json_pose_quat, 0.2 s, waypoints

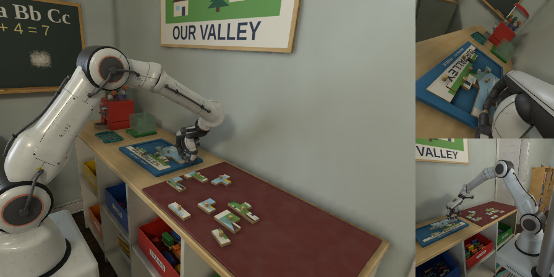R 655 168 18, 4 7 -100, 8 99 8, 0, tips 25 52 154, 26 80 156, 9 64 89, -15 61 79, -31 59 72. Base. Camera 50 -639 479, 63 70 -33, 75 -65 5
{"arm": {"position": [0.655, 0.168, 0.018], "rotation": [0.020, 0.038, 0.998, 0.038], "gripper": 0.000, "thumb": [0.025, 0.052, 0.154], "index": [0.026, 0.080, 0.156], "middle": [0.009, 0.064, 0.089], "ring": [-0.015, 0.061, 0.079], "little": [-0.031, 0.059, 0.072]}, "base": [0.000, 0.000, 0.000]}

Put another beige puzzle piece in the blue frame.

{"arm": {"position": [0.657, 0.169, 0.015], "rotation": [0.008, 0.038, 0.999, 0.017], "thumb": [0.025, 0.053, 0.154], "index": [0.026, 0.078, 0.155], "middle": [0.009, 0.063, 0.094], "ring": [-0.014, 0.059, 0.084], "little": [-0.030, 0.058, 0.075]}}
